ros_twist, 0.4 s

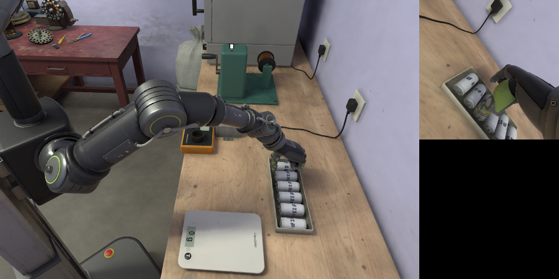R 603 -379 73, -2 -9 -100, 83 -56 3, 47, tips 16 6 113, 17 90 112, 7 50 71, -12 46 64, -26 44 58. Camera 35 -656 718, 48 56 -67, 75 -66 0

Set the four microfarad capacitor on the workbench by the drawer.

twist: {linear: {x: 0.038, y: 0.035, z: -0.004}, angular: {x: 0.21, y: -0.02, z: -0.39}}
gripper: {position: 0.047}
thumb: {thumb_x: 0.000, thumb_y: 0.000, thumb_z: 0.000}
index: {index_x: 0.000, index_y: 0.000, index_z: 0.000}
middle: {middle_x: 0.000, middle_y: 0.000, middle_z: 0.000}
ring: {ring_x: 0.000, ring_y: 0.000, ring_z: 0.000}
little: {little_x: 0.000, little_y: 0.000, little_z: 0.000}
